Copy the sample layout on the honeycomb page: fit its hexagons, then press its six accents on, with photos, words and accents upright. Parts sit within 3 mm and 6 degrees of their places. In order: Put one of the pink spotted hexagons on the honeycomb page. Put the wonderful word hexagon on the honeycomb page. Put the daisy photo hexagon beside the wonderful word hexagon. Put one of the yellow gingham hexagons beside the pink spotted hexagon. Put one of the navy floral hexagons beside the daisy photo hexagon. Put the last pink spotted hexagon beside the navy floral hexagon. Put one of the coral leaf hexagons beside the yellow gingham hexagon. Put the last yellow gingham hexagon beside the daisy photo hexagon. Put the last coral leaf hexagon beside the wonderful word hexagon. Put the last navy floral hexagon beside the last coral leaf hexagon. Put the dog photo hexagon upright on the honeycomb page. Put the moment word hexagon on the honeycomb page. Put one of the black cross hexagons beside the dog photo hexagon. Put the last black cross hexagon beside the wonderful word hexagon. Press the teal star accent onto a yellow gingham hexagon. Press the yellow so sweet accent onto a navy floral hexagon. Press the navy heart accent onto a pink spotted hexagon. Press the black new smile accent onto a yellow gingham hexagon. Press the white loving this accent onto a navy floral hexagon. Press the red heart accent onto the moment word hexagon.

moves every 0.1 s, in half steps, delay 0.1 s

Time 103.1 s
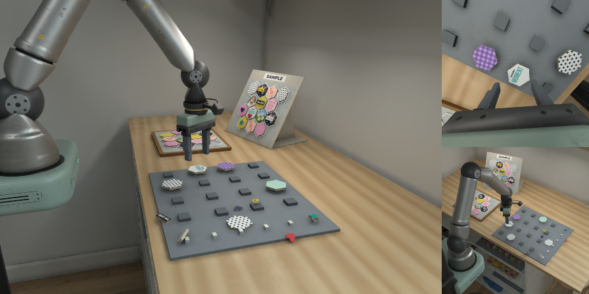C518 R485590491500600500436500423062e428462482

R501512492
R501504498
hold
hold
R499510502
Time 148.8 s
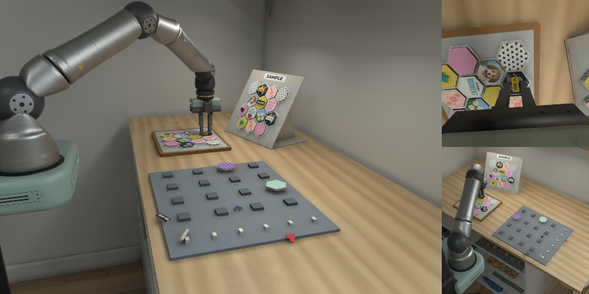C518 R486596582500600500596500529020e444495514

R500498500500500500486
hold
R500500500
hold
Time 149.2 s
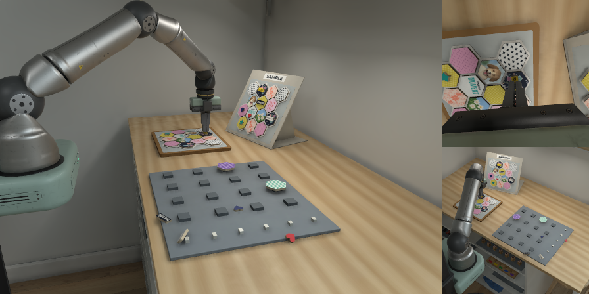C518 R486596582500600500596500529002e444495513

hold
R500504500
R500508500
R500508500
R500506500
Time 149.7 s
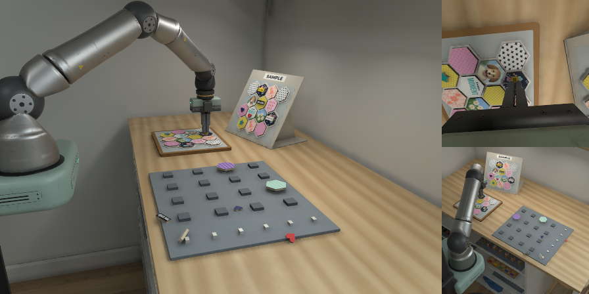C518 R486597582500600500596500529002e445496514

R500506500
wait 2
R500500500
R500492500
R501478498
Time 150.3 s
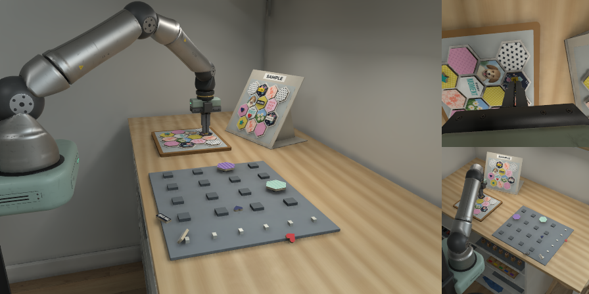C518 R486597582500600500596500529002e445496514

R502466490500504500500
R506462457500518500500
R513464425500536500532
R516474401500552500500
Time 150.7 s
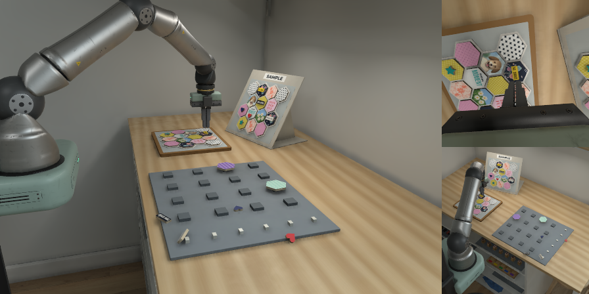C518 R488589575500600500598500520002e443490510

R518488391500562500500
R520496385500566500500
R521500383500566500500
R518500385499566502500
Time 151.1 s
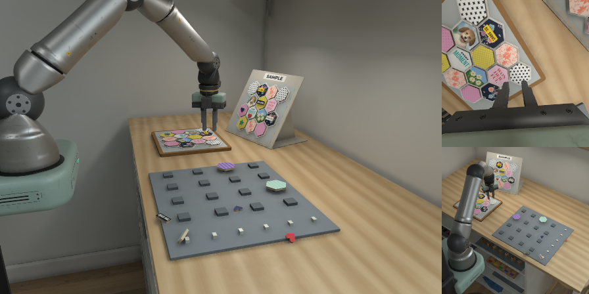C518 R493587547501600500594500466034e440476495

R518500385499566502500
R520500385500566500500
R520500385500566500500
R518500386499566502500
